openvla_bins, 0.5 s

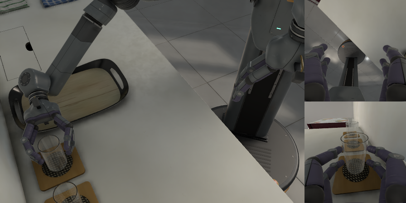R -300 155 889, 38 84 -39, -92 29 -26, 67, tips 22 -44 175, 22 42 175, -22 43 176, -22 -43 175. L 294 -10 704, 0 67 74, -96 -21 19, 151, tips 22 88 176, 22 -88 176, -22 -88 176, -22 88 176. Camera 828, 0 -67 -74

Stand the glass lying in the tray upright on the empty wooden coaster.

108 76 138 128 128 128 159 128 124 128 128 133 128 128 132 128 128 124 128 128 128 128 128 128 128 255 128 128 128 128 128 128 128 128 128 128 128 128
